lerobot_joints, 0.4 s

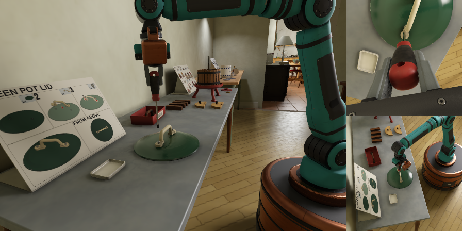R joints 8 15 78 0 87 -91, 803 -100 252, 0 0 -100, -99 12 0, 31. Camera 924 527 319, -27 -92 -28, -96 29 -5
{"j1.pos": 7.7, "j2.pos": 15.0, "j3.pos": 78.3, "j4.pos": -0.1, "j5.pos": 86.6, "j6.pos": -90.5, "grip.pos": 28}

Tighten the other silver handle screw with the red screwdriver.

{"j1.pos": 6.9, "j2.pos": 15.9, "j3.pos": 77.1, "j4.pos": 0.1, "j5.pos": 86.9, "j6.pos": -108.7, "grip.pos": 19}
